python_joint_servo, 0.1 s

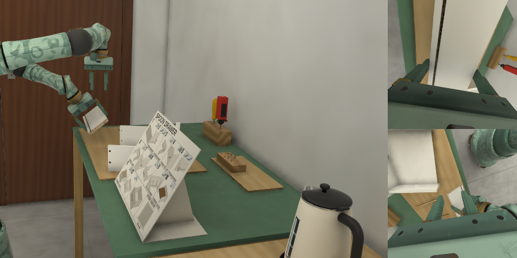R joints 110 15 -97 77 138 -109 27, 531 -60 284, 0 0 -100, -93 37 0, 42. L joints 72 28 -87 99 54 -79 -1, 567 68 104, 61 -15 -78, 75 -20 63, 100. Torso joints 342. Base. Camera -136 -1708 644, 55 79 -28, 83 -56 7
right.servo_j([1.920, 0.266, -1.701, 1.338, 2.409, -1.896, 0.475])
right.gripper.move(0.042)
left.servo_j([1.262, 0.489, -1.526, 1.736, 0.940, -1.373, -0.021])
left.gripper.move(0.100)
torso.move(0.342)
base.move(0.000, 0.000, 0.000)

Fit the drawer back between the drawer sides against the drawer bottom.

right.servo_j([1.877, 0.116, -1.670, 1.146, 2.395, -1.921, 0.360])
left.servo_j([1.193, 0.495, -1.526, 1.805, 0.671, -1.356, 0.096])
left.gripper.move(0.090)
